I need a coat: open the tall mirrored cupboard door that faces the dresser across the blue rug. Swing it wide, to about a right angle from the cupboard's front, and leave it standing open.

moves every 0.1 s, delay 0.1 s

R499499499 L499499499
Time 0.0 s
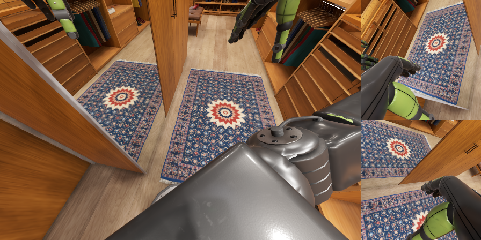C554 R540534325499600499445500583096t515488623i521606624m504606625r487607622l472604602e611533294 L446520317500600500556500417096t515512623i521394624m504394625r487393622l472396602e412492239

R500498498 L496498495501500500500
R501497495501501499500 L490497490502500499500
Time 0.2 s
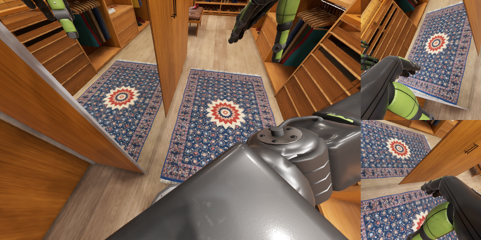C554 R540534325499600499445500583096t515488623i521606624m504606625r487607622l472604602e611533294 L446520317500600500556500417096t515512623i521394624m504394625r487393622l472396602e412492239

R501496493502501499500 L483496483504500498500
R501495491502501499500 L477496478506500497500
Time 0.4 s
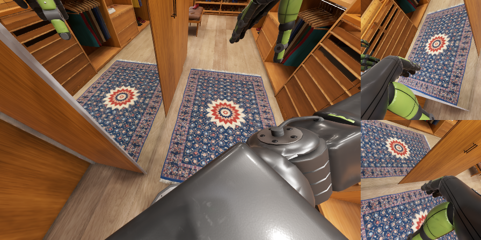C554 R540533324500600500446500584096t515488623i521606624m504606625r487607622l472604602e611532294 L444519315501600502556501417096t515512623i521394624m504394625r487393622l472396602e410492237

R502495490502502498500 L471497476509500496500
R503495489503502498500e503496489 L465499475510501494500e463516461
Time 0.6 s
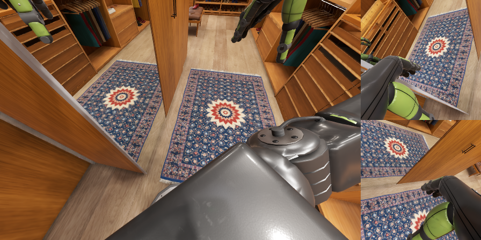C554 R541532323501600502446499584096t515488623i521606624m504606625r487607622l472604602e612532293 L438518310503600507556504417096t515512623i521394624m504394625r487393622l472396602e404494232

R504495489503502498500e504496486 L459504478511501492500e460525457
R505495489503502498500e504495484 L454509483513502491500e459535458
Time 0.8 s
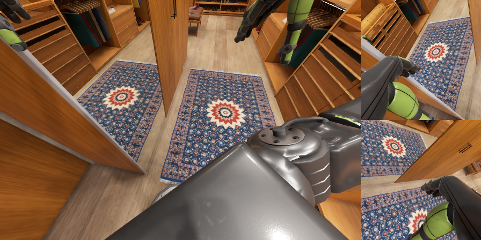C554 R542532321502600504448498585096t515488623i521606624m504606625r487607622l472604602e613531290 L431519305508598515555508417096t515512623i521394624m504394625r487393622l472396602e396497223

R504496489502502498500e503494483 L454513490513502490500e463540462
R503496490502502498500e503494484 L458516497511502490500e471539469
